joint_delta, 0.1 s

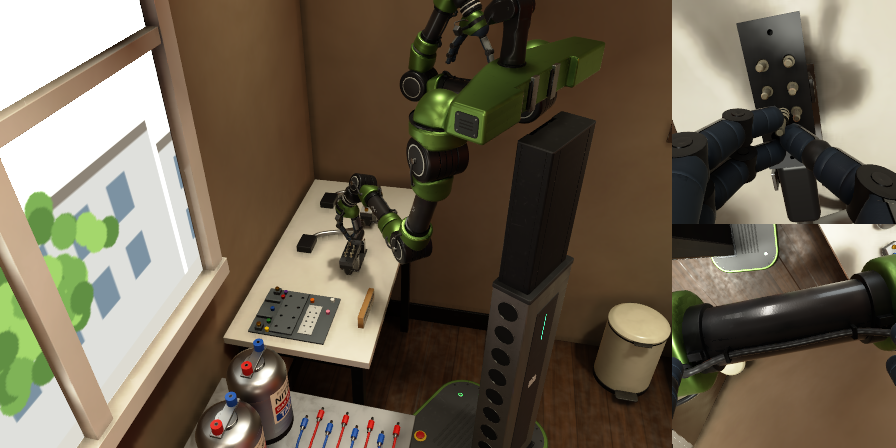R joints -5 79 126 -4 115 3, 276 -197 1626, 0 0 -100, 100 0 0, 126, tips 0 -75 146, 12 74 147, -12 74 147. L joints -23 13 87 -24 -73 -143, 560 68 992, -8 4 -100, 97 25 -7, 0, tips 0 6 145, 12 -9 146, -12 -6 145. Torso joints 815. Base. Camera -663 1274 2261, 60 -56 -58, -71 -70 -5

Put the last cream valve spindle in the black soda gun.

R499500500499499500500 L469519453496526520501t500498499i500504498m500500500 B500500500
